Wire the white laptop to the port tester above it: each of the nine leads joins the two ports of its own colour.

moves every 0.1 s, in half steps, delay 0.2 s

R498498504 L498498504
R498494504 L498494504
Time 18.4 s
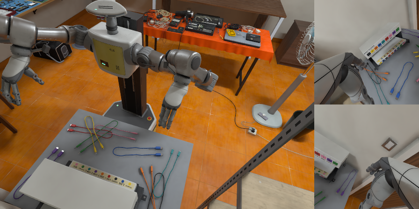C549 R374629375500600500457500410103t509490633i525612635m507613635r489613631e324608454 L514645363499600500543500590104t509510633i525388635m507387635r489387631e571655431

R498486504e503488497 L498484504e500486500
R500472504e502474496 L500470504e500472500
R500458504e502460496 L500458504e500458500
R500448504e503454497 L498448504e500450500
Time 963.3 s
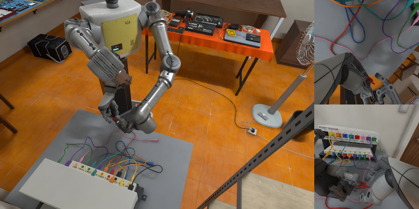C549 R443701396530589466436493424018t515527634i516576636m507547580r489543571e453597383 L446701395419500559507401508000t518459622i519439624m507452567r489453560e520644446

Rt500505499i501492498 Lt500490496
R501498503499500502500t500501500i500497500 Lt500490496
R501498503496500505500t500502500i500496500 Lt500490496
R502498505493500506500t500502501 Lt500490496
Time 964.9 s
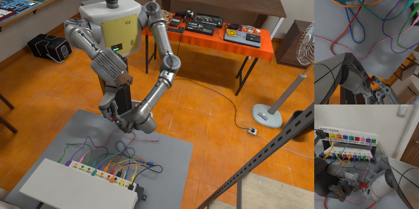C549 R443701396528589464436489424002t516537634i517563635m507548576r489543567e456599384 L446701395419500559507401508000t518459622i519439624m507452567r489453560e520644446

Rt503526489m500500497r500501497 Lt500497499i501503499
Rt502526489m500500497r500501497 Lt500501500i499500500
Rt502526489m500500497 Li500499500
Rt502526490m500500497r500501498 Lt500501500
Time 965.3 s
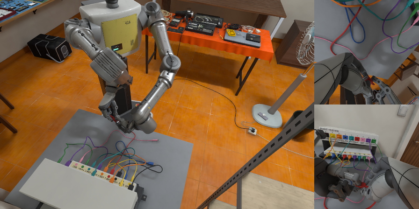C549 R443701396528589464436489424002t516537634i517563635m507548572r489544563e456599384 L446701395419500559507401508000t518460622i519439624m507452567r489453560e520644446

Rt502526490m500501497 Li500499500
Rt502526490r500502499 Lt499502500i499498500
Rt502526490 Lt499507500i499493499m500501503r500501503
Rt502526489 Lt499510500i499491499m500502507r500501505
Rt502526489 Lt499509500i499492499m500502508r500501506
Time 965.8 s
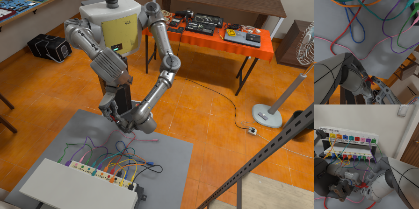C549 R443701396528589464436489424003t516537634i517563635m507549568r489546561e456598384 L446701394419500559507401508001t518462622i519437624m507452567r489453560e520644446

Rt502526489 Lm499500507r500501506
Rt502526490 Li500498500m499499505r500502505
Rt502526490 Lm500499504r500502504
Rt502526490
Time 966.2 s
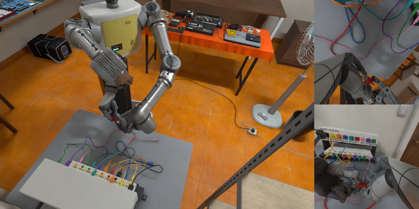C549 R443701396528589464436489424002t516537634i517563635m507549568r489547560e456598384 L446701395419500559507401508015t516472622i518427623m507454576r489455567e520644446

Rt502526490
Rt502526490 L506498501
Rt502526489 L513498495
Rt502526489 L525498485
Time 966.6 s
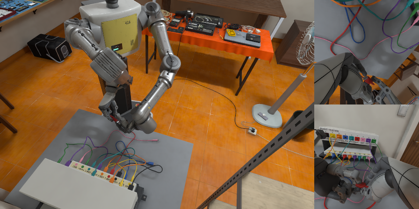C549 R443701396528589464436489424003t516537634i517562635m507549568r489547560e456598384 L446701394419500559507401508017t516472622i518426623m507453580r489457571e520644446

Rt502526490 L532496479
Rt502526490 L535498476
Rt502526490 L533496480
Rt502526490 L536484488493504497500
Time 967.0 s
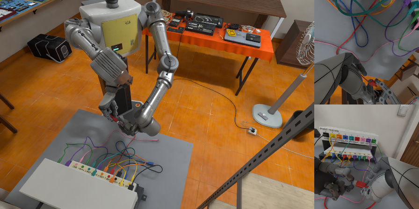C549 R443701396528589464436489424003t516537634i517563635m507549568r489547560e456598384 L452701390419500559507401508017t516472622i518426623m507453580r489457571e517643445

Rt502526490 L541468492483510494500
Rt502526489 L559442496469520490500
R501496503500502500500t502526489 L576416497458526487500e593426508
R498490495501510498500t502526489 L583394505449530486500e612406519
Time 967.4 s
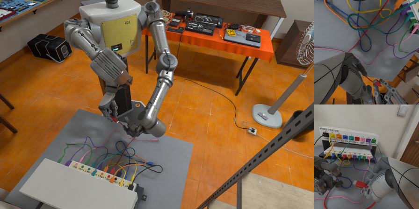C549 R443701396528589464436489424003t516537634i517562635m507549568r489547560e456598384 L460698387422506563505401516017t516472622i518426623m507453580r489457571e515640443

R495480487504522495500t501526490 L578384518446532484500e614400530
R491470481508532493500t501526490 L565376530446534484500e607400545
R490464473509540491500t501526490 L553372542446534484500e598402554
R490462465509546491500t501526490e392442462 L544370553448534485500e591402561
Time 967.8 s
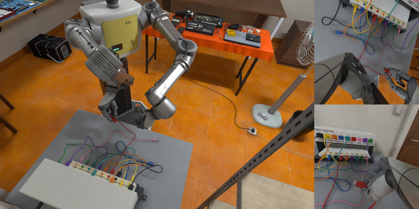C549 R442698394526589463428492431003t516537634i517563635m507549568r489547560e452595382 L477678388440539569501413550017t516472622i518426623m507453580r489457571e538622448

R488464455509548491500t501526490e375456460 L535372562448536485500
R486468434506550492500t501526489e373460466 L530370564447542482500
R486472415502552492500t501526489e375482471 L525370564447550480500
R486480397500552496500t501526489e387500477 L525372566449558477500
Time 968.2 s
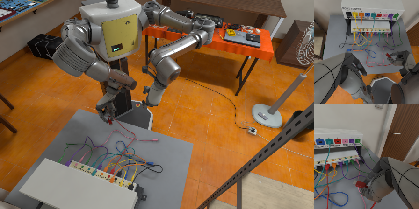C549 R440691385519590461410500457003t516537634i517562635m507549568r489547560e432583375 L487653398463571559508439579017t516472622i518426623m507453580r489457571e558601461

R486486386499550497500t501526490e418504487 L524372568449564472500
R487490384498548499500t501526490 L526374569447568471500
R489490385498548499500t501526490 L528378572447568471500
R490488383498548499500t501526490 L530376573448568470500
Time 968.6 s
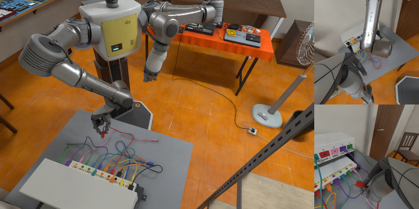C549 R437688363506590457400503493003t516537634i517563635m507549568r489547560e410581370 L494627411499594534535469588017t516472622i518426623m507453580r489457571e567583476

R491490386498546499500t501526490 L530380573450566470500
R487490393498540499500t501526489 L530386569452564471500
R484494405498530499500t501526489 L530396564456560476500
R485494427497516501500t501526490 L523420550467546481500
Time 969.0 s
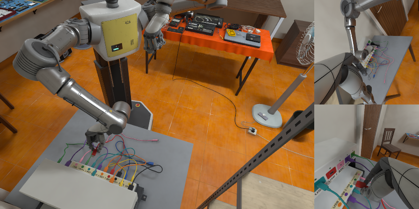C549 R434686339491590458404503527003t516537634i517562635m507549568r489547560e404584369 L501603423526596489570489571017t516472622i518426623m507453580r489457571e574573494

R487498452497506501500t501526490 L515448533480530486500
R493498477t501526490 L508474517490516493500
Rt501526490 L502490505
Rt501526490
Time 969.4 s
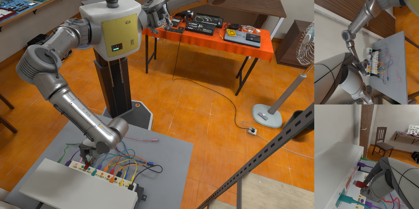C549 R430685325486590459408503539003t516537634i517562635m507549568r489547560e404589368 L506588431531586460586492550017t516473622i518426623m507453580r489457571e579571509

Rt501526489
Rt501526489
Rt501526490
R499498502t501526490
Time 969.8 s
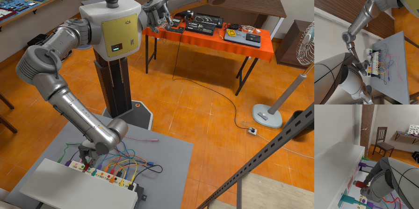C549 R430685324486590458408503538003t516537634i517562635m507549568r489547560e404589368 L506587431530586459587493549017t516472622i518426623m507453580r489457571e579571510

Rt501526490 L497500501
Rt501526490
Rt501526490
Rt501526489 L500498504
Rt501526489
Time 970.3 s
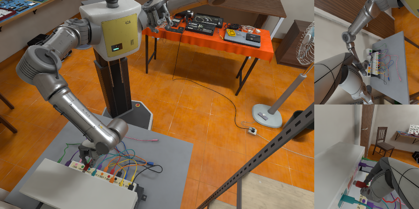C549 R430685324486590458408503538003t516537634i517562635m507549568r489547560e404589368 L505587431530586460587493549017t516473622i518426623m507453580r489457571e579571510

R499498502500498500500t500526490
R496500498500494500500t500526490
R495500496500494500500t500526490
R497498497t500526490
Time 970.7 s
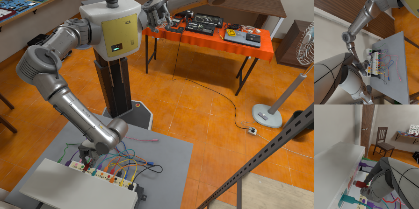C549 R430685324486590458407503537003t516537634i517562635m507549568r489547560e404589368 L505587431530586460587493549017t516473622i518426623m507453580r489457571e579571510

R496498498t500526489
R496498498t500526489
R497498497t500526489
R499496497t500526490
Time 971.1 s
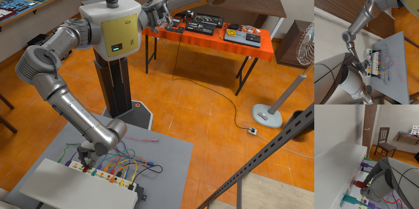C549 R429686323487590458406503535003t516537634i517562635m507549568r489547560e403589368 L505587431530586460587493549017t516473622i518426623m507453580r489457571e579571510

R499496497t500526490
R499496497t500526490
R497498497t500526490
Rt500526490
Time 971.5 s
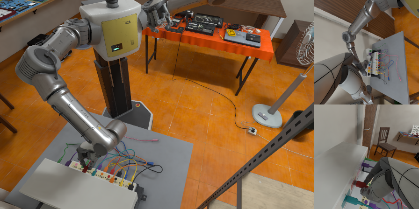C549 R429686322487590458406503535003t516537634i517562635m507549568r489547560e403589368 L505587431530586460587493549017t516472622i518426623m507453580r489457571e579571510

Rt500526489
Rt500526489
Rt500526490
Rt500526490
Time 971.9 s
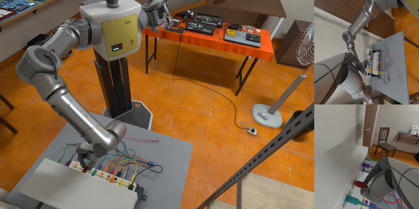C549 R429686321487590458406503535003t516537634i517562635m507549568r489547560e403590368 L506587431530586460587493549017t516473622i518426623m507453580r489457571e579571510

R496498498t500526490
R495500496t500526490
R496500494t500526489
R496500494t500526489
R495498491t500526489
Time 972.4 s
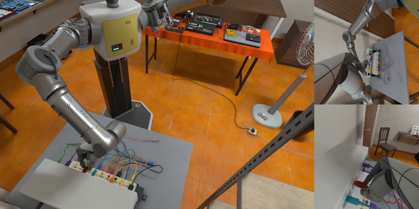C549 R429686321487590458406503535003t516537634i517562635m507549568r489547560e403590368 L506587431530586460587493549017t516473622i518426623m507453580r489457571e579571510

R493498490t500526490
R492498488t500526490
R492500488t500526490
R494500489t500526490
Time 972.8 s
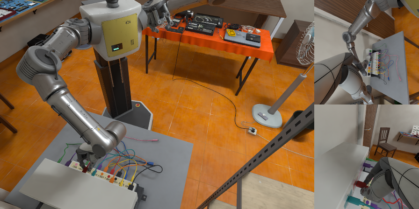C549 R429686320487590458406503535003t516537634i517562635m507549568r489547560e403590368 L506587431530586459587493549017t516472622i518426623m507453580r489457571e579571510

R493498490t500526490
R492500488t499526490
Rt499526490
Rt499526490
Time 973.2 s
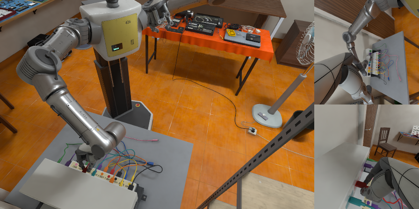C549 R429686320487590458406503535003t516537634i517562635m507549568r489547560e403590368 L506587431530586459587493549017t516472622i518426623m507453580r489457571e579571510

Rt503526490
Rt503526490
Rt503526490
R493500490t503526490
R495500496t503526490
R496500498t503526490
R499500502t503526490
R498500504t503526490
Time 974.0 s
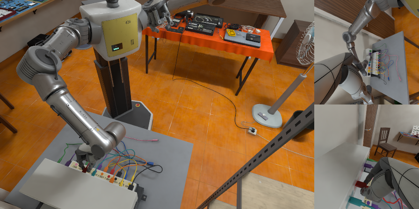C549 R429686320487590458406503535003t516537634i517563635m507549568r489547560e403590368 L506587431530586459587493549017t516473622i518426623m507453580r489457571e579572510

R499498506t503526490
R499498506t503526489
Rt503527489
Rt503527489
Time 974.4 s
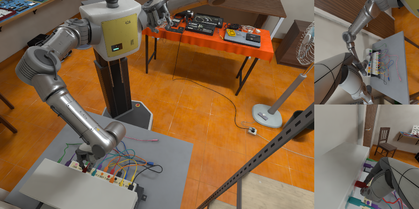C549 R429686320487590458406503535003t516536634i517562635m507549568r489547560e403590368 L506587431530586460587493549017t516473622i518426623m507453580r489457571e579571510

Rt503527489
Rt503527489
Rt502515495i503485494
Rt500501500i500499500
R500498504t500499500i500501500
hold
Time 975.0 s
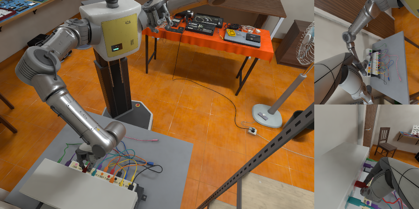C549 R429686320487590458406503535003t516536634i518563635m507549568r489547560e403590368 L505587431530586460587493549017t516472622i518426623m507453580r489457571e579571510

R500488504t500500499i500500499
R503468508500498500500i500501500
R511452525500492500500t500499500i499502500
R525446556500484500500e499452513
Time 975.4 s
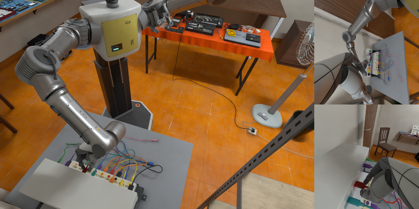C549 R429685320487590458406503535006t516534634i517565635m507549568r489547560e403590368 L505587431530586460587493549017t516473622i518426623m507453580r489457571e579571510

R540454585500476500500i499502500m500500502r500498504e506446516
R551466605500468500500i500502500m500498507r500497507
R547480594500470500500m500499505r500497507
R526492554m500499507r500499506
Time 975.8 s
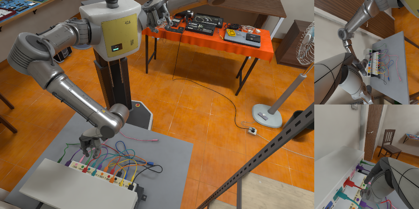C549 R435675333494590456403504522008t516533634i517567635m507549569r489545563e401580370 L505587431530586460587493549017t516473622i518426623m507453580r489457571e579571510

R508500517502496501500m500500506
Rm500500506r500500502
Rm500500502r500500501
Rm500500502
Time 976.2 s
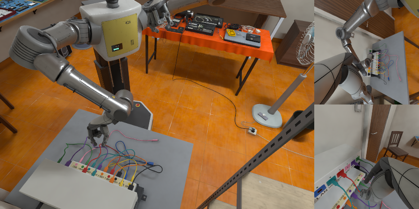C549 R440674342498590456401504511008t516533634i517568635m507547578r489543570e404576372 L506587431530586460587493549017t516473622i518426623m507453580r489457571e579572510

R498496504
Rt499497501i499506501
Rt497484503i498519503
Rt495470502i499533501
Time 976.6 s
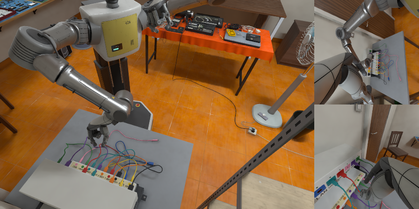C549 R440674342498590456401504512009t516533634i517568635m507547580r489543571e404576372 L505587431530586460587493549017t516473622i518426623m507453580r489457571e579571510

Rt494464498i500535497
Rt496474496i501523496
hold
hold
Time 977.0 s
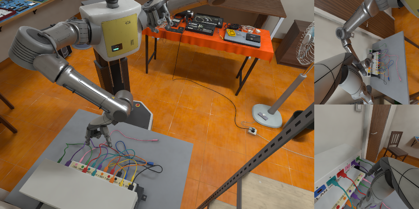C549 R440674342498590456401503512062t510498635i515606636m507547581r489543571e404576372 L506587431530586460587493549017t516473622i518426623m507453580r489457571e579572510

hold
Rt500499500i500501500
hold
hold
R505500509500494500500t500501500
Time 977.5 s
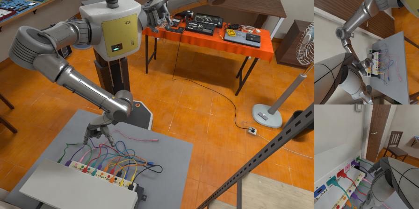C549 R440674342498590456401503512074t509490633i516613634m507547581r489543571e404576372 L506587431530586460587493549017t516473622i518426623m507453580r489457571e579571510

R531504538500472500500t500504501i500496501
R560508571500448500500t501508501i500493501
R577514582498434499500t501510501i500491501
R582520575500428500500t501508500i500491500
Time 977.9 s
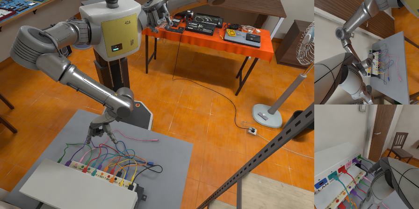C549 R444675346504590456400503499070t509492633i516609635m507547581r489543571e405575372 L505587430530586460587492549017t516472622i518426623m507453580r489457571e579571510

R580526565500426500500i500490500e561498510
R579528563500426500500t500499499i500490497e561502510
R577530562501426498500t498488498i500490493e557504511
R574534558503426499500i500490490
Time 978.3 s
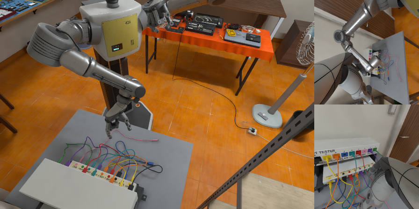C549 R462679361525590463414503450053t511502635i516596635m507547581r489543571e417574374 L506587431530586460587493549017t516472622i518426623m507453580r489457571e579572510

R570548550503426499500i500491492
R565566541500426500500i501491495
R558582533500428500500i501491499
R550592525501432498500i501490500e528562491
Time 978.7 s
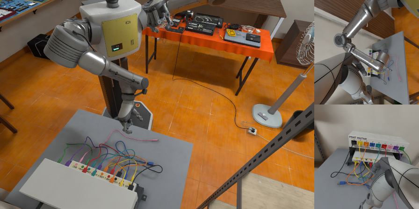C549 R478688373539590482451504413057t509491633i516582625m507547581r489543571e427576376 L506587431530586460587493549017t516473622i518426623m507453580r489457571e579571510

R536592517501450498500i501495500e526568492
R522588510501468498500t500503500i500499499e521572492
R509574504501484498500t501511502i501495498m500500499r500500499e514564493
R500554500t500502500i500498500r500500501
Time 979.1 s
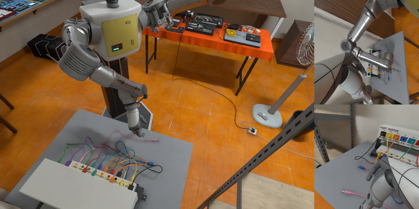C549 R489707379543590500491504400053t509491633i518572624m507547581r489543571e434588374 L506587431530586460587493549017t516472622i518426623m507453580r489457571e579571510

R496530500t500502500i500498501
Rt501503499
Rt501508500m500500501
R498498499t502510500
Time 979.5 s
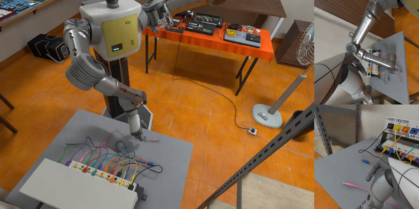C549 R489717379544590502496505400046t510496634i518570624m507547580r489543572e437599374 L506587431530586460587493549017t516473622i518426623m507453580r489457571e579571510

Rt502509498
Rt502507496
R496498498t502507493
R496498498t502508491
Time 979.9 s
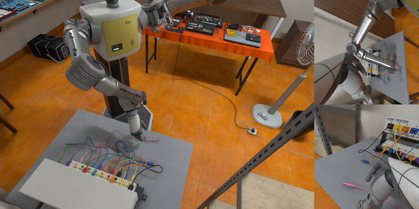C549 R489717379544590502496504400033t512509633i518570624m507547580r489543572e437599374 L506587431530586460587493549017t516473622i518426623m507453580r489457571e579571510

Rt502510493
Rt502510496
Rt502510499
Rt501508500
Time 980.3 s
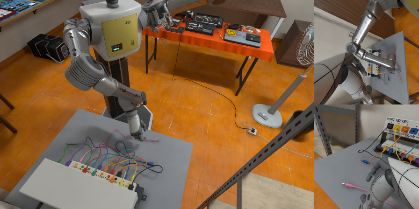C549 R489717379544590502496504400023t514519623i518570624m507547580r489543572e436599373 L506587431530586460587493549017t516472622i518426623m507453580r489457571e579571510

Rt501504500
Rt501505500
R510506498t500503499i500497499
R532516497t501508498i502492497m500500498r500500498
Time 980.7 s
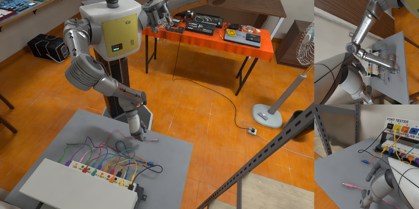C549 R489717379544590502495504400014t516528623i518570624m507547580r489543572e436599373 L506587431530586460587493549017t516473622i518426623m507453580r489457571e579571510

R550530497499498502500t500502500i500499500m499500500r500500499
R557542495t500503500i500498500m499500500
R546544495498498499500t500499501i499503502m500500501r500500501
R523538497i500502500
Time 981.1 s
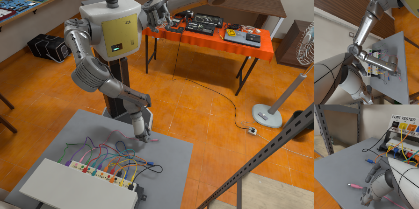C549 R496722378543590502496504400006t517534622i519566623m507547580r489543571e440602375 L506587431530586460587493549017t516472622i518426623m507453580r489457571e579571510

R504526502
R497512501
Ri499500501
hold
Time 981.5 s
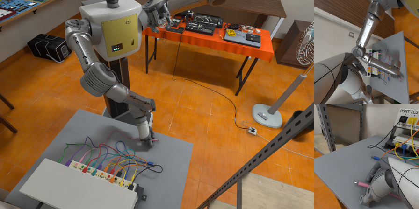C549 R502728377544590502497503400007t517534622i519568623m507547580r489543571e445610377 L506587431530586460587493549017t516472622i518426623m507453580r489457571e579571510

hold
Rt501503500i500498501 Lt500497500i500503500
R495504502t501505500i501496501 Lt500498500i500502500
Lt501493499i501506498m500500498r500500498
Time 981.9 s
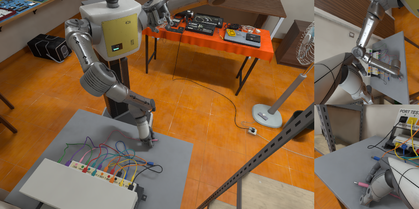C549 R502728377544590502497503400007t517533622i518567623m507547580r489543571e445610377 L506587431530586459587493549017t516472622i518426623m507453580r489457571e579572510

Rt501504500i500496501 Lt500498500i500502500m500500501r500500501
Rt501504501i500496501 Lt500497499i500504499m499500500r500500501
Rt501504501i500496501 Lt500492498i501508498m500500497r500500498
Rt500502499i500499499 Lt500501501i500499501m500500501r500500501
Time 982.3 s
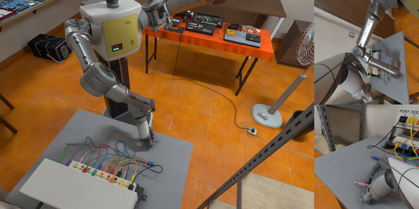C549 R501728377544590502497503400000t518539622i519562623m507547580r489543571e445610377 L506587431530586460587493549010t517468622i518431623m507453580r489457571e579572510

Rt501507497i501494496m500500498r500500498 Lm500500502r500500501
Rt501512494i502488493m500500496r500500497
Rt501514495i502487494r500500497
Rt501513495m500500497r500500497
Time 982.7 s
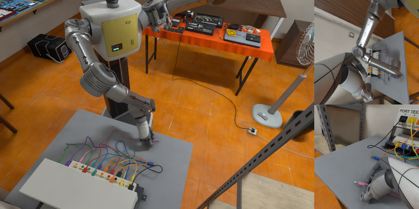C549 R501729377544590502497503400000t518541621i520561622m507547579r489543570e445610377 L506587431530586459587493549009t517467622i518431624m507453580r489457571e579572510

Rt501513495m500500497r500500497
Rt501513495m500500497r500500497
Rt501513495m500500497r500501497
R497496501t501513495m500500497r500501497 L494508495504494502500
